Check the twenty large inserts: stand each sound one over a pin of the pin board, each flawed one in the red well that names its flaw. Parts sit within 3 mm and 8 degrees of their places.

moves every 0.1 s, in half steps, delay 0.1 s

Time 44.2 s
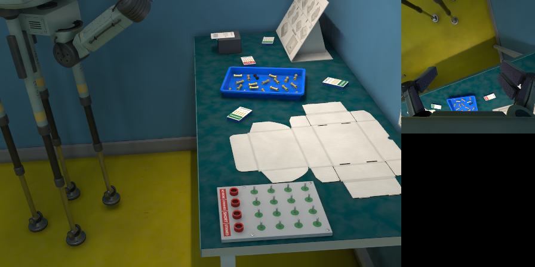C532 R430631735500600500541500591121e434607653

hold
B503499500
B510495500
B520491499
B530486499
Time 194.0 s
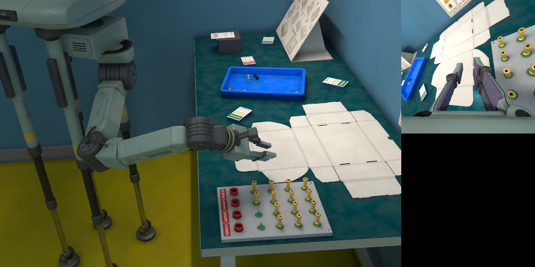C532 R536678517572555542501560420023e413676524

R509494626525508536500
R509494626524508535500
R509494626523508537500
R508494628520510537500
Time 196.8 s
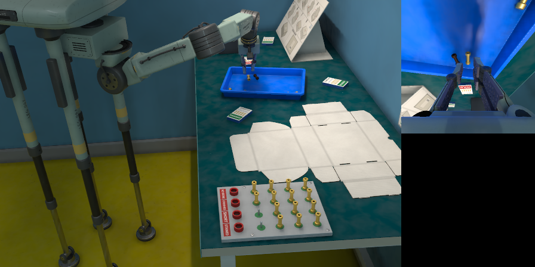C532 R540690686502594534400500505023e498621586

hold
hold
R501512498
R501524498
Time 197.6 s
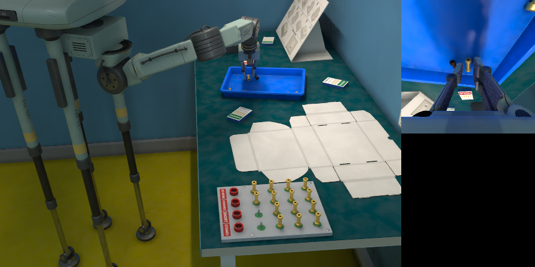C532 R540697686502594534400500505023e499623586

R500508500
hold
hold
hold
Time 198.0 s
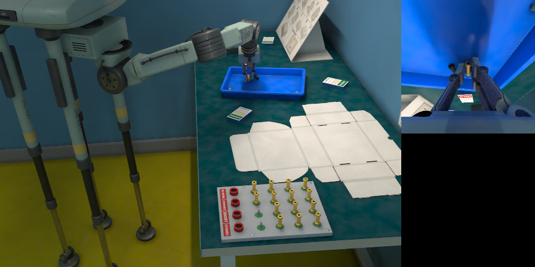C532 R540699686502594534400500505014e500624586

hold
R500498500501500498504
R501482498
R500462493
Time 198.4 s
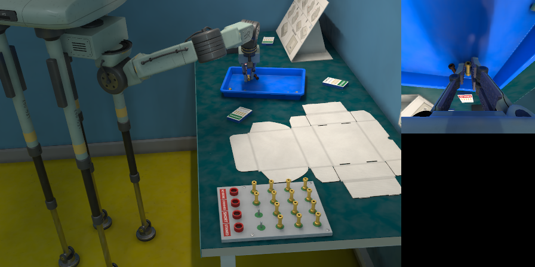C532 R540699686502594534400500505013e499624586

R503446472502496494500
R508440446504492488500e470482443
R509442414506488482500e462508407
R511452391507484478500e450522386
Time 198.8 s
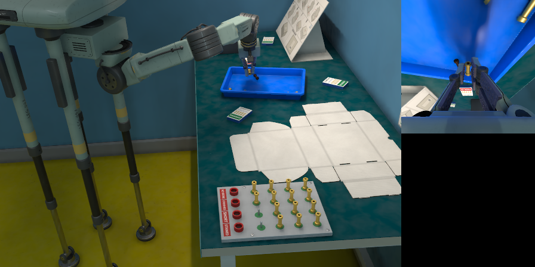C532 R541689680506593536400505503013e495620579

R512462380507482473500e434518384
R513468375504482471500e422514390
R508474374500484470500e415514400
R508478369498484469500
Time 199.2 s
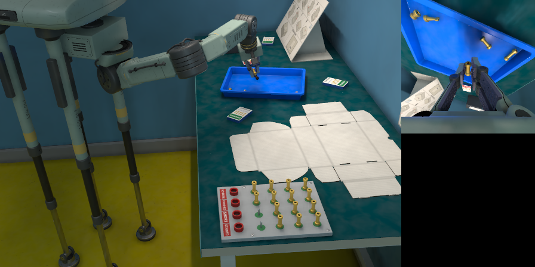C532 R543680656519589541403524491013e482624555

R505484372497486468500
R502486372494486468500
R502488370491486468500
R502490370489488467500
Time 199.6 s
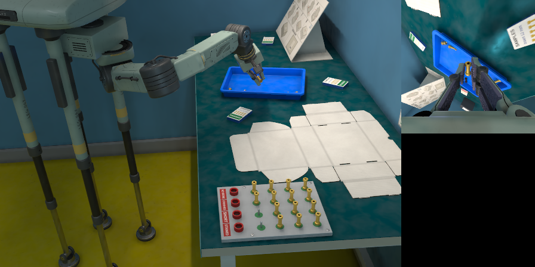C532 R544676628535583542414546480013e461628536

R499492370487490468500
R497492373484490468500
R495494372481490469500e404546469
R492498370478490469500e406552475
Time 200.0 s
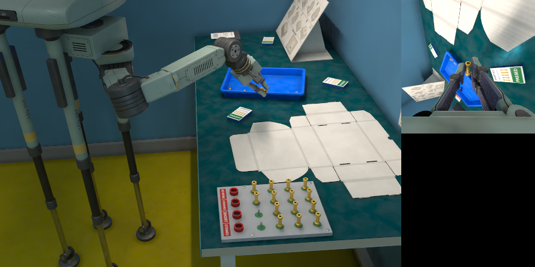C532 R544673601551577538429563468013e439636525

R491498371475492469500
R490498373473494470500
R488500372471494471500
R485502372470496473500
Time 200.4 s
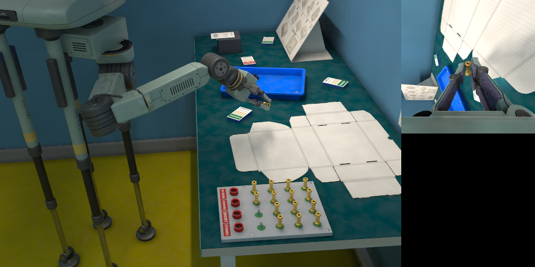C532 R542673573566569529447570453013e419647521

R484502374467496473500
R481504374465498477500
R481504374464498478500
R478506375461500479500
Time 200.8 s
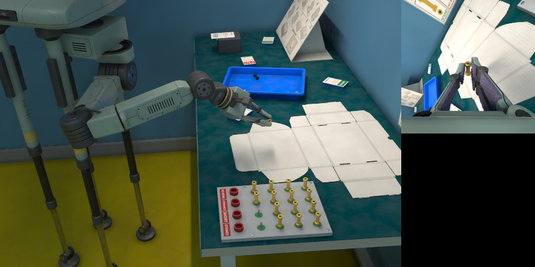C532 R538673546578561517462566435013e404656522

R477508373460500480500
R474510377460502483500
R473512375456504485500
R472514380455504487500
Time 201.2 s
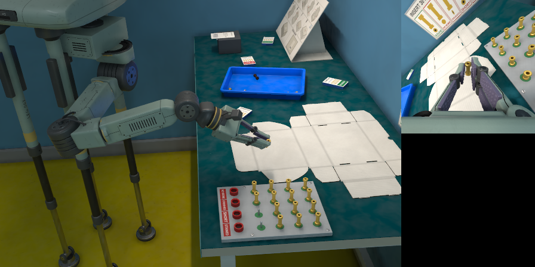C532 R533675519586552501471549418013e393664525

R469518377456504489500
R468522382456506492500
R471522399459508495500
R474524411462508497500
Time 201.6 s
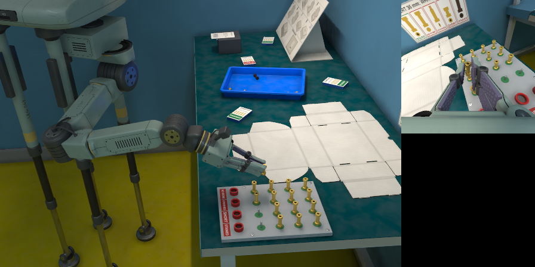C532 R527679494589542483471523407013e387670528

R480528430471506499500
R483532445478504499500
R491532468487502498500
R495528486493502500500e496512505
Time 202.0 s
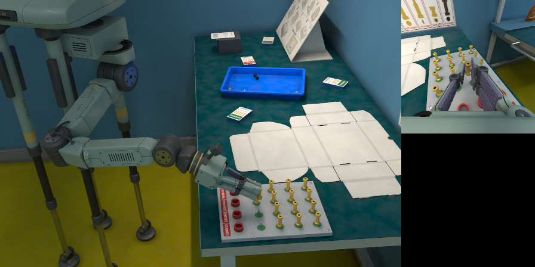C532 R522685478589535471468502405013e385675530

R500516497
hold
hold
hold
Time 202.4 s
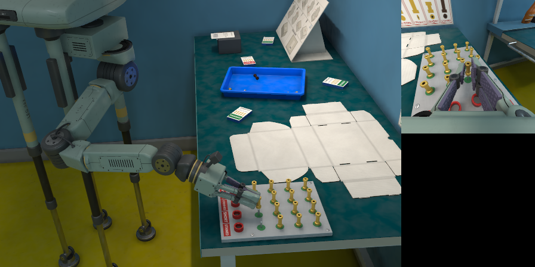C532 R522688476589534469467500406013e384677530

R500502500
R500508500
R500514500
R500516500
R500520500
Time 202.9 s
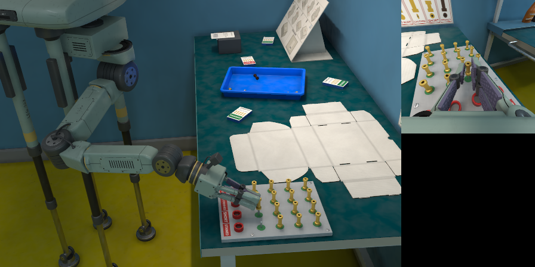C532 R522690476589534469467500406013e385678531

R500524500
R500520500
R500512500501500498510
R500504500500500500509
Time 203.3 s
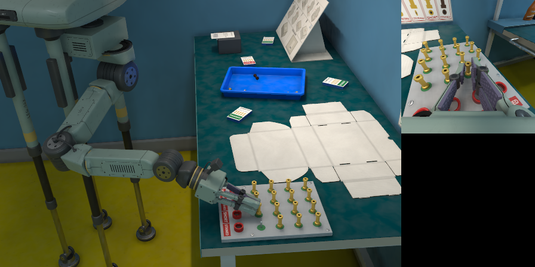C532 R522694476589534469467500406013e385680531

hold
hold
R499498502
R494484505
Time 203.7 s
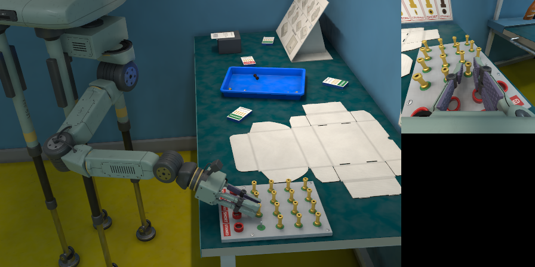C532 R522695476589534469467500406023e385680531

R490468513499498502500
R498456536496492509500
R511456563491484516500
R523458589483474523500
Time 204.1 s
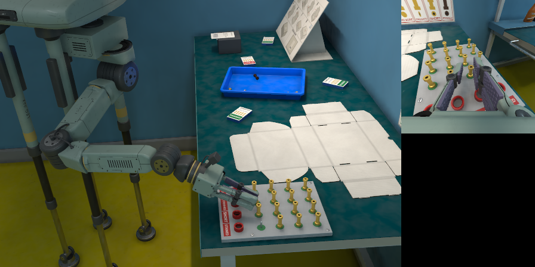C532 R521689480589536471469497405023e383676531

R529466606480468527500e514418481
R530472617479464529500
R531478620477462528500
R530482621477462528500
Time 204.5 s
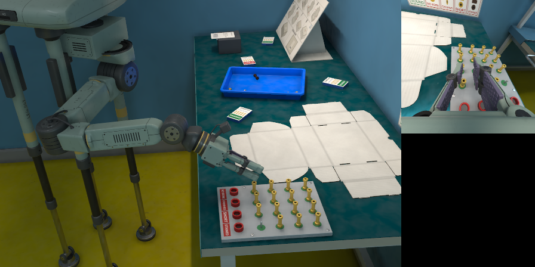C532 R526681501586549484493480402023e385661528

R527484625475460527500
R523486624477458525500
R522490625477458525500
R520492624475458524500
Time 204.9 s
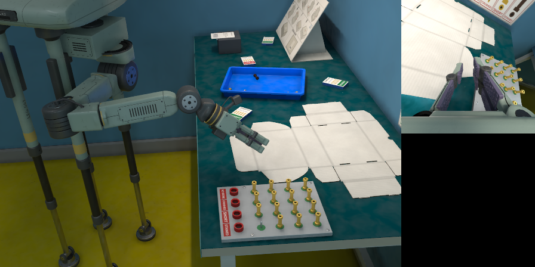C532 R532678528577563497526465410023e394646525

R519492626473456523500
R516494629473454523500
R513494627475454521500
R511496630475452521500
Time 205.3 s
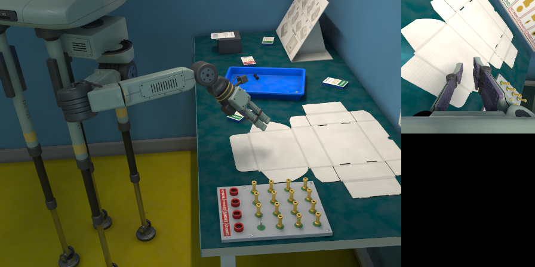C532 R536676554565576506558456431023e410634524

R508498628473452520500
R505500631474450518500e606466521
R503500627474450518500e613490522
R502502626474450518500e621502528
